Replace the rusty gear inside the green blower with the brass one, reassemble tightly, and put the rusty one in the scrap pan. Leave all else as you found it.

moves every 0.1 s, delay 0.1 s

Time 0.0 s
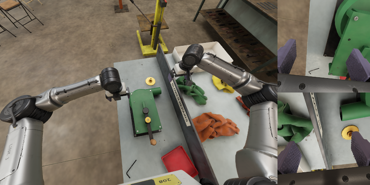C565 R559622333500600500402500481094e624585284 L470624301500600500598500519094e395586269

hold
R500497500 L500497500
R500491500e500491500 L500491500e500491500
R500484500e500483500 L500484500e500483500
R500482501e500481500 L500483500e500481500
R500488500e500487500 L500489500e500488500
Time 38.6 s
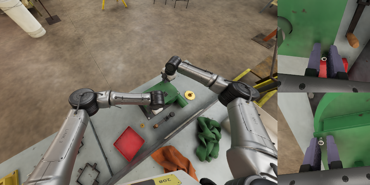C565 R549652348500600501555501417014e609595292 L521652290500600499555499417014e440596282

R500500511 L499500488
R510499513 L490499487
R515499515 L486499484e487497500
R515499514 L487500486e486498499
R512499504 L489500496
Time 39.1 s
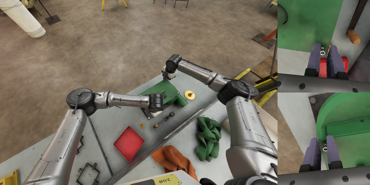C565 R552653352501600499555498416015e607594293 L518652286499600501556501417015e438596282

R508499494 L492500505
R500500488 L500500511
R491500488 L510500512
R487501486 L514499514
R486501487 L514499513
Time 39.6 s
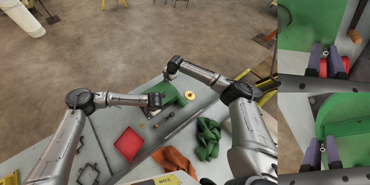C565 R552652349499600501555501416015e610594292 L518653289501600499555499416015e436596282

R488501496 L512499504
R492501506 L508500494
R501500512 L499500488
R509499512 L490500487
R514499514 L487500485
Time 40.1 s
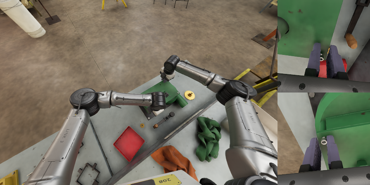C565 R549653350501600499555499416015e606595294 L521652288500600500556501417015e441596282

R513499513 L487500486
R510499507 L490500492
R504499500 L496500500
R495499494 L505500506
R490500491 L511500509
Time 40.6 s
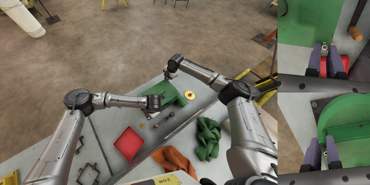C565 R554653352500600500555500417014e608594293 L516652286500600500555500417014e435597282

R491500493 L509500506
hold
hold
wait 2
R500500501500500500486 L500500500500500500486
hold
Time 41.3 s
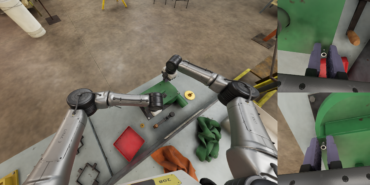C565 R551653350500600500555500417014e608595293 L519652288500600500555500417014e438597282

R500500500
hold
hold
hold
R500501500500496500500 L500500500500497500500
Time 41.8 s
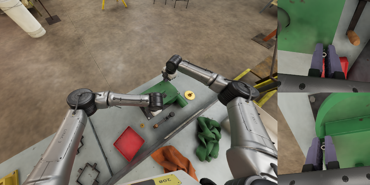C565 R551653350500600500555500417008e608595293 L519652288500600500555500417008e438597282

R500501500500479500500 L500500500500479500500e500503499
R500501500500460500500 L500500500500459500500
R500501500500448500500 L500500500500448500500
R500500500500447500500 L500500500500448500500
R500499500500459500500e501493502 L500498500500459500500
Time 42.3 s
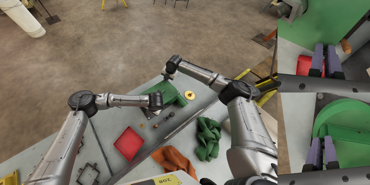C565 R551653350500600500588500452008e608594293 L519652288500600500588500452008e438600281

R500497500500473500500 L500497500500473500500
R500497500500487500500 L500497500500487500500
L500499500
hold
R500500500500500500500 L500501500500500500500
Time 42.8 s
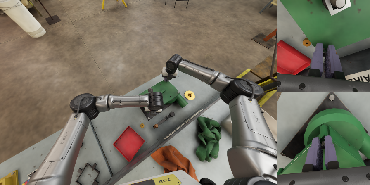C565 R551652350500600500600500494008e608591293 L519651288500600500600500494008e437604279

R500498500 L500499500e500496502
R500492500 L500492500
R501485500500501500500 L499484500500502500500
R509481500500506500500 L497480499500509500500
R520481500500513500500 L493481497500518500500
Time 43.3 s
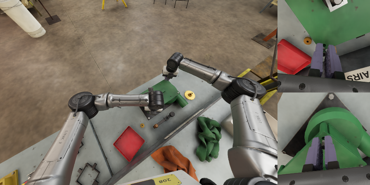C565 R551647350500600500600500493008e609590293 L519647288500600500600500492008e437601280

R535490498500523500500 L487489494500531500500
R545502497500531500500 L483497492500542500500
R549514496500533500500 L481503490500547501500
R548522497500532500500 L481505491500547501500e481489500
R546528498500531500500 L481509491500547500500e481490499
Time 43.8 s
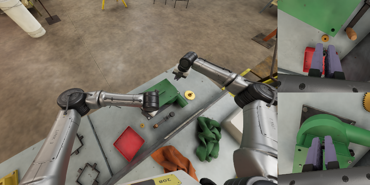C565 R571647349500600500586500448008e620588286 L511644284500600500574500433008e430595281

R543532498500529500500 L481512491500548500500e482490499
R535534498500524500500 L481517491500548500500
R526534498500517500500 L481520491500547500500
R514534499500509500500 L481523491500547500500
R504536500e492512502 L481524491500546500500
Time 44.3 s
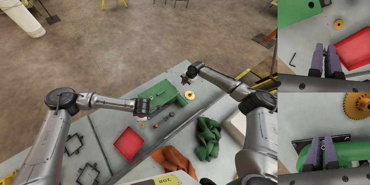C565 R590664348500600500556500417008e626593279 L501652279500600500498500400008e421592280

R500537500 L483526492500541500500
R499535500 L486528494500533500500
R500531500 L492532496500522500500
R500526500 L496534498500512500500
R501517500 L499536500500505500500
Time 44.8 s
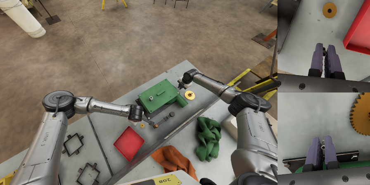C565 R590682348500600500556500417008e621601281 L494667276500600500443500418008e417594278

R500509500500501500510 L500536500
R500503500500501500508 L501533499
L500528500
L499519500
R500501500 L499510500500500500510
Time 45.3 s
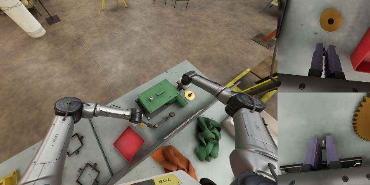C565 R590686348500600500555500416017e619603281 L494684276500600500441500420008e419604275

L500503501500500500508
L501501501
Le502498502
hold
hold
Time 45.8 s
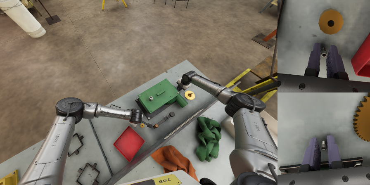C565 R590686348500600500555500416016e619603281 L494685276500600499441500420016e420605275

hold
hold
R500494500 L500494500
R500486500 L500487500
R500475501 L500477500
R500466501 L500469500
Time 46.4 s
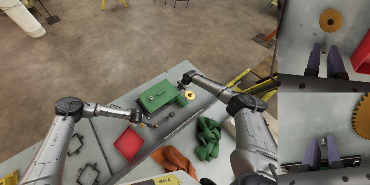C565 R590683348500600500555500416016e620602281 L494683276500600500441500420016e419603275

R500461500 L500464501
R500461500e512480498 L500464501500499500508
R499462498e511480498 L501464505500496500500
R496463495500500500508 L502464511500491500500
R488465485 L503464522500482500500
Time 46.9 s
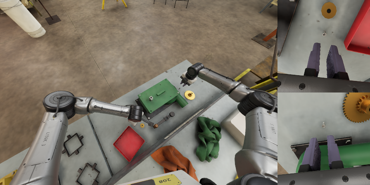C565 R590664348500600500555500416016e626593279 L494665277500600500443500418016e416594278

R480468474 L505466531500473500500
R474471467 L506469538500466500500e506483506
R472472464 L507472542500463500500
R471472463 L507476545500461500500
R471474464 L507481546500460500500
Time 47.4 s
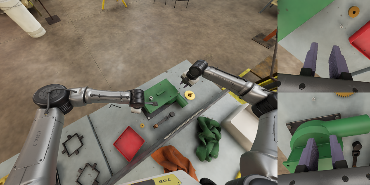C565 R580647335500600500555500416024e633586274 L497648293500600500488500401024e418585281

R477485470 L507487544500461500500
R484496480 L507490540500465500500
R492501490 L505493530500475500500
L503495519500484500500
R499501499 L501499508501492500500
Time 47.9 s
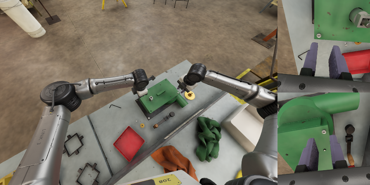C565 R570640322500600500555500416024e635585272 L500641314500600499549499413024e425584283

L500500502
hold
L500500500
R500501501500500500490 L501501500500501500490
R500506501 L500507500
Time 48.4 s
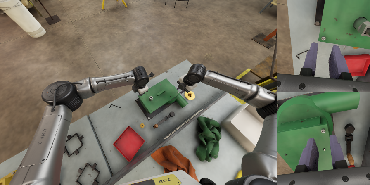C565 R570640321500600500555500416024e635585272 L500640316500600500555500417024e426584283

R500514500 L500514500
R500523499 L500522500e503509499
R500527500 L500527500e503511498
R500523500 L499523500
R499514500 L501515500
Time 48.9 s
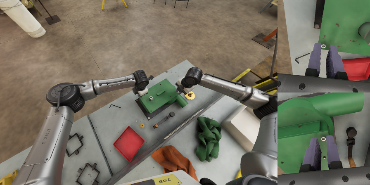C565 R570649322500600500555500416014e634588273 L500648316500600500555500416014e427587283

R494507496 L507507504
R488502493 L512502507
R488499497 L512499503
R493499504 L506499496
R503500509 L497500491
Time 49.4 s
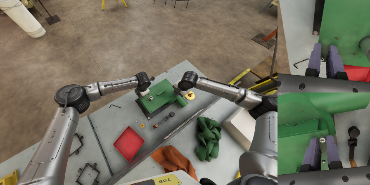C565 R566653320500600500555500416014e632590274 L503653318500600500555500416014e431590283

R510500513 L491500487499500500500
R515499515 L486500484
R515499514 L486500486
R513499506 L488500495
R509499495 L492501505
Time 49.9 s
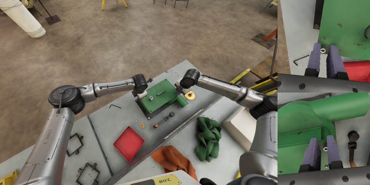C565 R571653324500600498555498416015e633589273 L498652314500600501555501417015e425590282

R501500489 L500501511
R491500488e501497500 L510500512
R486500486 L514499515
R485500487 L514499514
R487501495 L511499504
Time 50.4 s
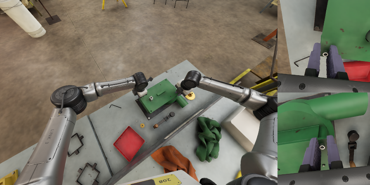C565 R570652321499600501555501416015e634588272 L501653317500600499554499416015e429590282

R490501505 L508499494e504498501
R500500511 L499500488e495496500
R509499512 L490500487
R515499515 L486500484
R515499514 L486500486
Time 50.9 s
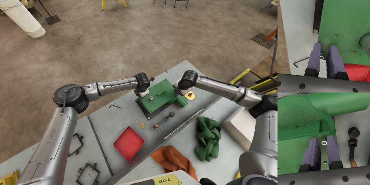C565 R568653322500600499555499416015e632589274 L501652316500600501555501416015e429589283

R513499505 L489501495
R509499495 L492501505
R500500489 L500501512
R491500488 L510499512
R486500486 L514499515
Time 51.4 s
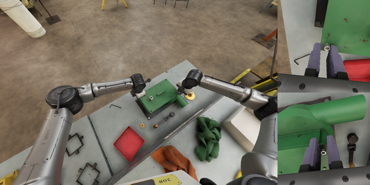C565 R573652323500600501555501416015e634588272 L497653315500600499554499416015e425590282

R485501487 L515499514
R487501495 L512499505
R491501505 L508500495
R500500511 L499500488
R509500512 L490500487
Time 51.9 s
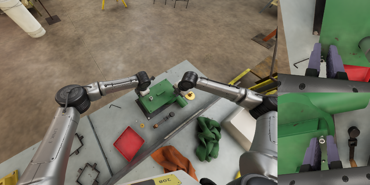C565 R566653320500600500555500416015e632590274 L504652318500600500555500417014e432590283

R514499515 L486501484
R515499514 L486501486
R514499505 L489501496e488497498
R510499495 L493501506
R500500488 L501500512
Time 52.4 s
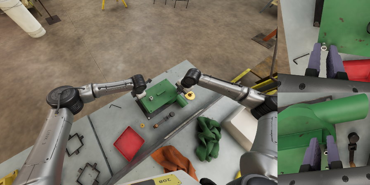C565 R573652324500600499555499416014e633589273 L497652314500600500555500416014e424590282

R489500488 L510499512
R486501486 L513499514
R486501488 L513499513
R488501497 L511499504
R492501506 L508499494
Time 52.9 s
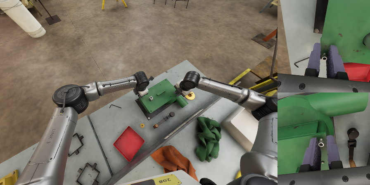C565 R568652319499600501555501416015e633589272 L502652319500600499555499416014e430590283

R500500512 L500500488
R510500512 L490500488
R514500514 L487500485
R513499513 L487500486
R510499507 L491500493
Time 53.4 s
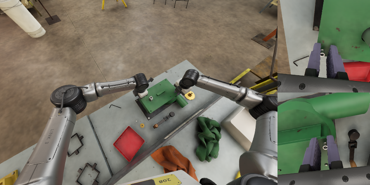C565 R570653323500600499555499416015e632590274 L500652315500600501555501417015e427590282

R505499500 L496500500
R496499494 L505500506
R490500492 L511500509
R491500494 L509500506
hold
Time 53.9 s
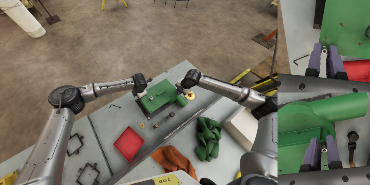C565 R571652322500600500555500416014e633589273 L499652316500600500555500416014e427590282

hold
L500500500
hold
hold
R500501500500500500486 L500501500500500500486
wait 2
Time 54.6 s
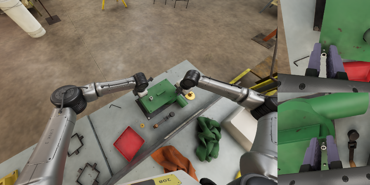C565 R570652322500600500555500416014e633589273 L500652316500600500555500417014e428590282

hold
hold
hold
R500500500500496500500e500496502 L500500500500496500500e500497501
R500500500500478500500 L500500500500479500500e499499500
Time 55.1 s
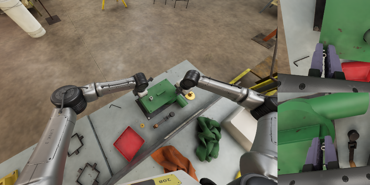C565 R570653322500600500555500417008e633590273 L500652316500600500555500417008e428590282

R500500500500459500500 L500500500500459500500
R500500500500448500500 L500500500500448500500
R500499500500447500500 L500500500500447500500
R500498500500459500500 L500498500500459500500e499503499
R500497500500474500500 L500496500500474500500
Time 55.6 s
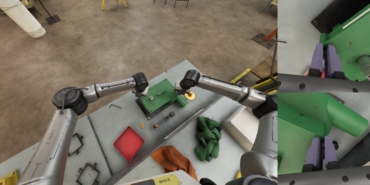C565 R570652322500600500597500478008e633587273 L500652316500600500597500477008e427593282

R500497500500487500500 L500497500500487500500
hold
hold
hold
R500493500 L500493500
R501485501500501500500 L499486500500501500500
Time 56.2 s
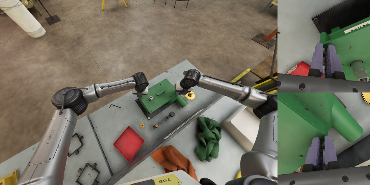C565 R570651322500600500600500494008e633587274 L500651316500600500600500494008e427592282

R504480509500506500500 L496479499500505500500
R507481519500513500500 L490477497500512500500
R511490533500523500500 L480485493500525500500
R515502543500531500500 L470496489500537500500
R517513546500534500500e484505516 L465504486500543500500e466491491
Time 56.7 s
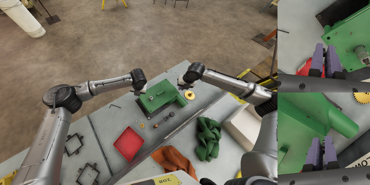C565 R573643329500600500597500476008e632585275 L496642315500600500597500475008e422587281

R517521544500532500500 L465506486500543500500e467493489
R517528543501531499500 L471511489500537501500e473499489
R515532540501529499500 L479518491499528501500e482505491
R513535533501524499500 L488526494499516500500e492510494
R510535525501518500500 L495532498500507500500
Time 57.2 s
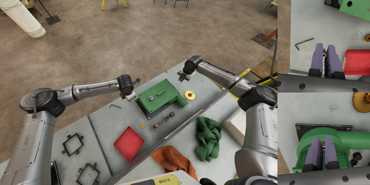C565 R581655352500600499569500427008e622590284 L480647308500600500560500420008e407586276

R506536514501510500500 L499536500
R502537505 L501537499
R500538501500501499500 L500537499
R500537500 L500536500
R500532500 L500536501
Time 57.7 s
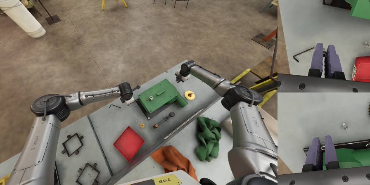C565 R583673359500600500555500417008e612599288 L479665308500600500555500416008e409596274

R500526500 L501535500
R500518499 L500532499e508514497
R500510500501500500510 L500527500
R500503500501500500508 L500517501
L500510500500500500510
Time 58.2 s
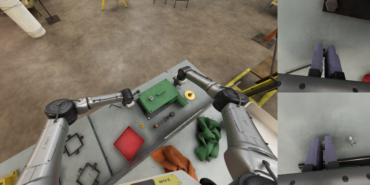C565 R584685359500600500555500416008e607605288 L479683308500600500555500416008e413605272

L499503500500500500508
hold
hold
hold
hold
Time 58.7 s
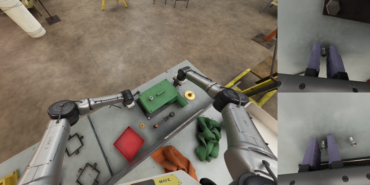C565 R584685359500600500555500416016e607605288 L479685308500600500555500416017e414606272

L500500500
hold
hold
L500499500
L500493500
